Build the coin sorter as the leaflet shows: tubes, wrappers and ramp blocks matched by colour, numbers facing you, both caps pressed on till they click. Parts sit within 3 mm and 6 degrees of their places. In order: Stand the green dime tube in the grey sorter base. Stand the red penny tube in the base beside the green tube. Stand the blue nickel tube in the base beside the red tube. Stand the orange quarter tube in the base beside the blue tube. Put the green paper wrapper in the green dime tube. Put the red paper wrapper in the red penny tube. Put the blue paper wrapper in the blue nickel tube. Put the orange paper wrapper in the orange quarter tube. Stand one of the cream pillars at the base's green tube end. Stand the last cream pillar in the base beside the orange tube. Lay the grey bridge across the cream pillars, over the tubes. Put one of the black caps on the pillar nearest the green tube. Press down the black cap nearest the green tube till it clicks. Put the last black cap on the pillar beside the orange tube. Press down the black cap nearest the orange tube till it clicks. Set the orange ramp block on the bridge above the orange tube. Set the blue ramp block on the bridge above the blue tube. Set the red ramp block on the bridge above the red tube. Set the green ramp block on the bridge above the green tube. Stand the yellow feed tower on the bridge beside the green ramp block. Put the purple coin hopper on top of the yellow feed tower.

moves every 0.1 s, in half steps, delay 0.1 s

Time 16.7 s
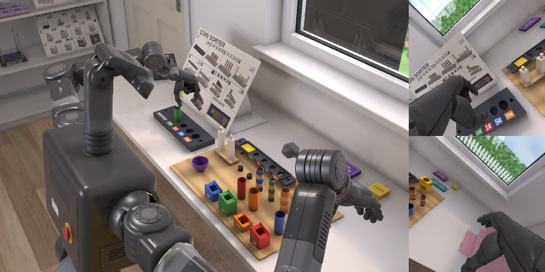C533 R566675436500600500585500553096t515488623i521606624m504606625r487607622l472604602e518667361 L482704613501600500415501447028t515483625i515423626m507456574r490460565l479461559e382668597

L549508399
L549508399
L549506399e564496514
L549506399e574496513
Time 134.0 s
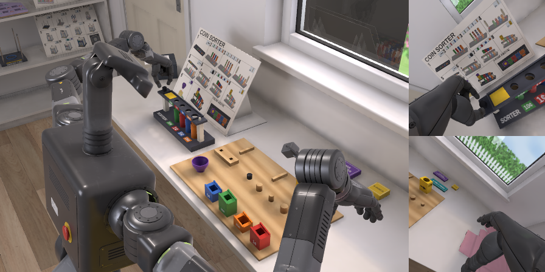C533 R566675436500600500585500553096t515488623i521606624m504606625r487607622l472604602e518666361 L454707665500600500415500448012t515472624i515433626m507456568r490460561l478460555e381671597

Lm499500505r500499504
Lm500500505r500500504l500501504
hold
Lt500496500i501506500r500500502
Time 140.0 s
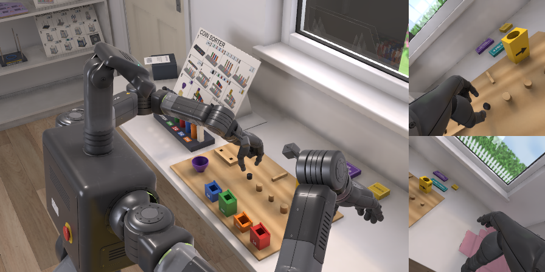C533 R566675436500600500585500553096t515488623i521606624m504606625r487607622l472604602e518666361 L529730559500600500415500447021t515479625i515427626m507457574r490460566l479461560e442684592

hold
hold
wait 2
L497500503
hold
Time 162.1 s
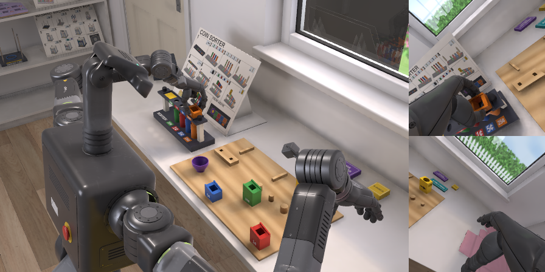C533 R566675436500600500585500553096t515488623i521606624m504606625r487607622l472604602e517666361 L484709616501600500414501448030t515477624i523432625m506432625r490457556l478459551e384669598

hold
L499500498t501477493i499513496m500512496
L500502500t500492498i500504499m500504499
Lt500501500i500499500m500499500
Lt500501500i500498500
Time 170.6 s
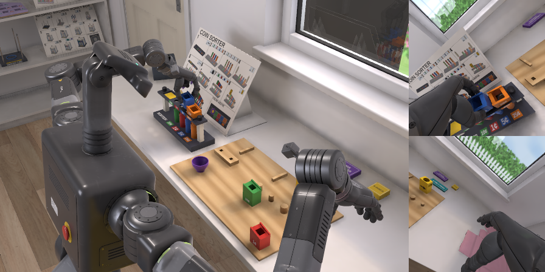C533 R566675436500600500585500553096t515488623i521606624m504606625r487607622l472604602e517666361 L478704627500600500415500447030t515477624i523432625m506432625r490457556l478458551e381668597

L501502498500502500500
L503506495498504501500
L503508495
L501506496
L501508496
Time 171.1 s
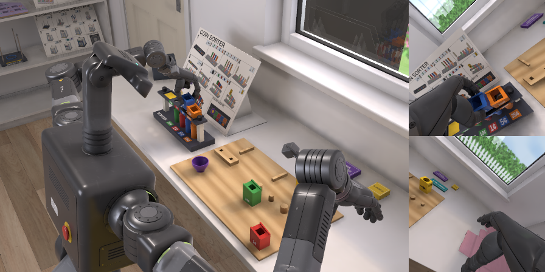C533 R566675436500600500585500553096t515488623i521606624m504606625r487607622l472604602e517666361 L478705626500600500414500448030t515477624i523432625m506432625r490457556l478458551e381668597

L499510498
L499510498
L500508500
L500506500
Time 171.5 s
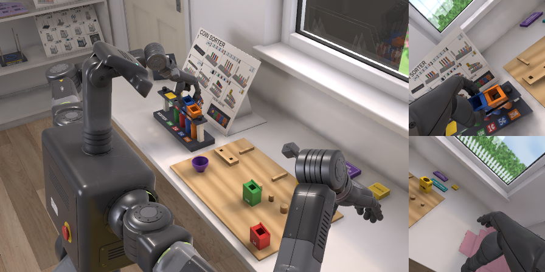C533 R566675436500600500585500553096t515488623i521606624m504606625r487607622l472604602e517666361 L478707626500600500414500448030t515477624i523432625m506432625r490457556l478458551e381669597

hold
L498500499
hold
hold
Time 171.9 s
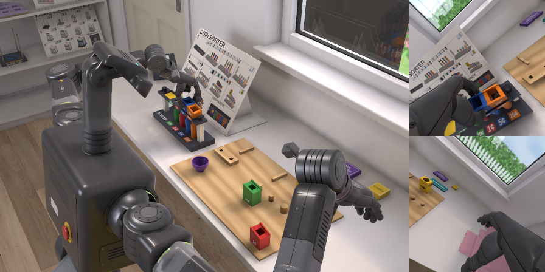C533 R566675436500600500585500553096t515488623i521606624m504606625r487607622l472604602e517666361 L478708626500600500414500448030t515477624i523432625m506432625r490457556l478458551e381669597

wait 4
L500500500
hold
hold
hold
L498502501t501484496i499508498m500508497
Lt501500500i500501500m500501500
Lt500501500i500499500m500499500
Lt500501500i500498500m500498500
Lt500501500i500497500m500497500
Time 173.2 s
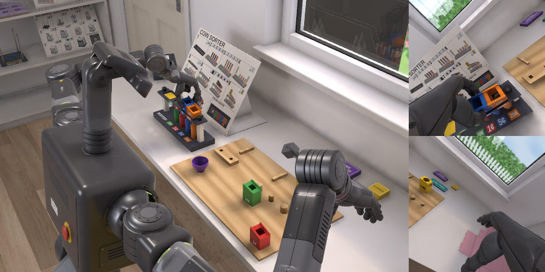C533 R566675436500600500585500553096t515488623i521606624m504606625r487607622l472604602e517666361 L478708626500600500414500448034t515480625i523431625m506431625r490457556l478458551e381669597

L499494498t500502500i500497500m500497500
L499476498t500507500i500492500m500492500r500502504l500501503
L499452498t500508500i500490500m500490500r500501503e505486503
L502428493r500502507l501502506e509478504
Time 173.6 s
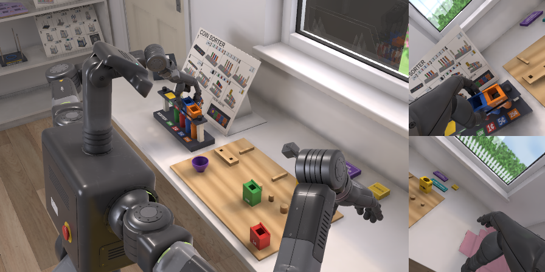C533 R566675436500600500585500553096t515488623i521606624m504606625r487607622l472604602e517666361 L478706626500600500414500448044t515484625i523425625m506425625r490458558l478459552e381668597

L505416486r500500504l500501503e516484504
L512432468r500500504l500500503e518488505
L517462450r500500502l500500502
L528490426r500500502
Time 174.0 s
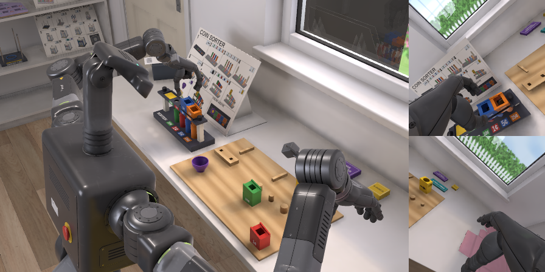C533 R566675436500600500585500553096t515488623i521606624m504606625r487607622l472604602e517666361 L480691620500600500414500448054t515488624i523419625m506419625r490459563l478460557e384665598

L536508405t500499500
L539520392r500501501l501500501
L538522390r500501501
L540520389r500501501e555494510
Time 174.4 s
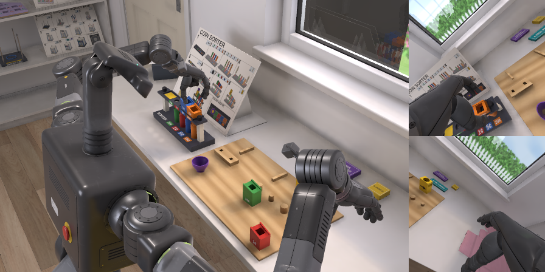C533 R566675436500600500585500553096t515488623i521606624m504606625r487607622l472604602e517666361 L487694602500600500414500448054t515488624i523419625m506419625r490459565l478460558e391665600

L541520391l500501501e567490509
L541520391r500500501e576488506
L540520389
L538520390
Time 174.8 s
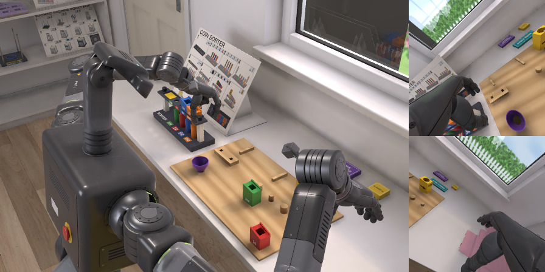C533 R566675436500600500585500553096t515488623i521606624m504606625r487607622l472604602e517666361 L497699576500600500414500448054t515488624i523419625m506419625r490460566l478461559e406663601

L540522389
L540520389500498500500e612492486
L540520389e618494476
L539520392e617496466
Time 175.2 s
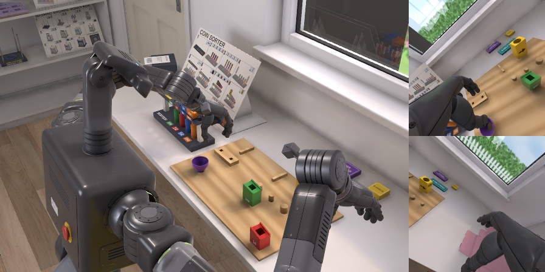C533 R566675436500600500585500553096t515488623i521606624m504606625r487607622l472604602e518666361 L505704553500600500415500448054t515488624i523419625m506419625r490460566l478461559e430662598

L538520390e620500453
L537520392e612500447
L538520390e613506434
L538520390e606506425
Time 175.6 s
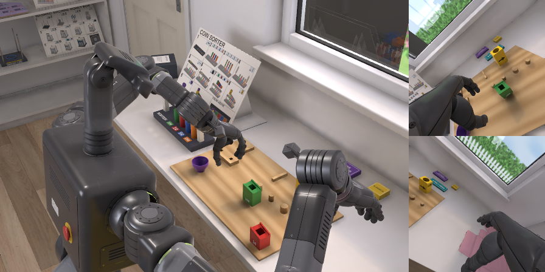C533 R566675436500600500585500553096t515488623i521606624m504606625r487607622l472604602e518666361 L513708533500600500415500448054t515488624i523419625m506419625r490460566l478461559e454662586

L539520392e598508419
L539520392e588508414
L537520392e580512408
L537518394e571510404
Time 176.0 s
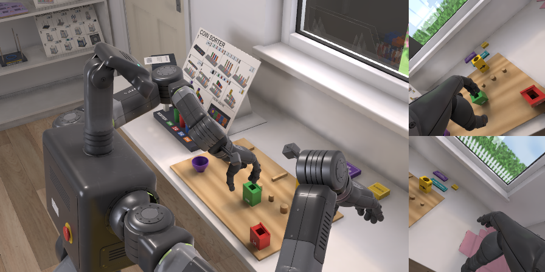C533 R566675436500600500585500553096t515488623i521606624m504606625r487607622l472604602e518666361 L521712510499600500415500448054t515488624i523419625m506419625r490460566l478461559e473664568

L536520397e561512405
L530526411
L521528434
L511530464
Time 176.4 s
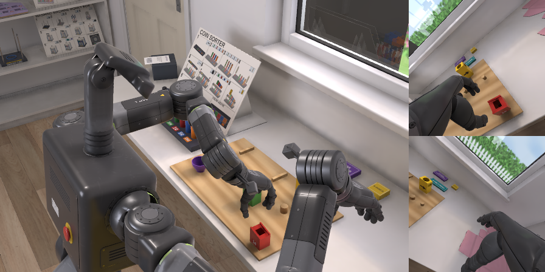C533 R566675435500600500585500552096t515488623i521606624m504606625r487607622l472604602e518666361 L528718490499600500415500448054t515488624i523419625m506419625r490460566l478461559e483667551

L503524487
L499514498
hold
L498498501
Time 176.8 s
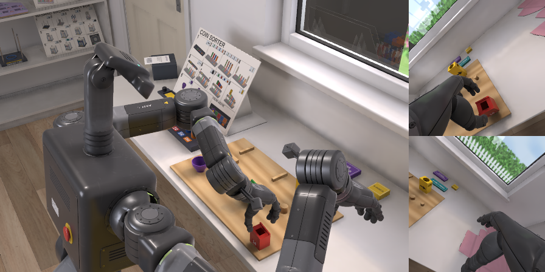C533 R566675436500600500585500553096t515488623i521606624m504606625r487607622l472604602e518666361 L530722486500600500415500448054t515488624i523419625m506419625r490460566l478461559e484670549

hold
hold
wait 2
L497496503
hold
